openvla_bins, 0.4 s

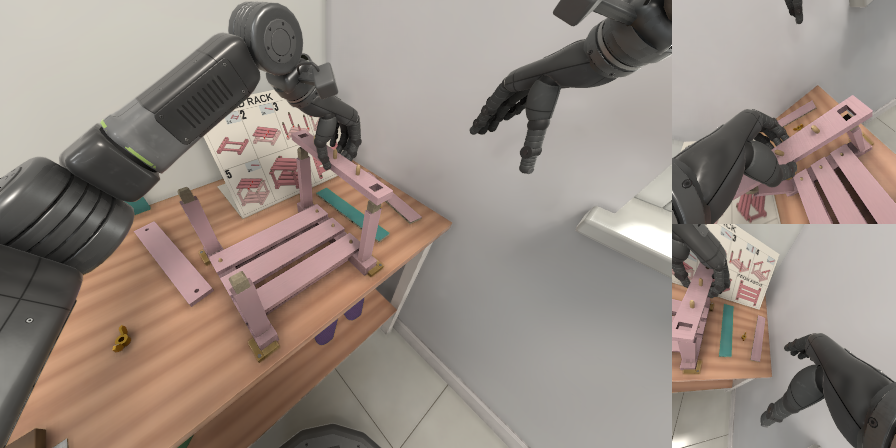R 251 -122 374, -3 70 71, -17 -71 69, 96, tips 15 -12 123, 21 106 124, 4 106 125, -13 107 122, -28 104 102. L 2 -125 476, -2 70 71, -80 41 -43, 30, tips 14 -24 124, 21 -69 125, 5 -70 125, -13 -70 121, -27 -67 109. Base. Camera 1262, 3 -70 -71

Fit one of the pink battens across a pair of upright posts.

128 128 128 128 128 128 255 128 128 128 128 128 128 128 128 128 128 128 128 128 128 128 128 135 135 128 123 124 40 128 128 128 128 128 128 128 128 128 128 128 128 128 128 128 128 128 128
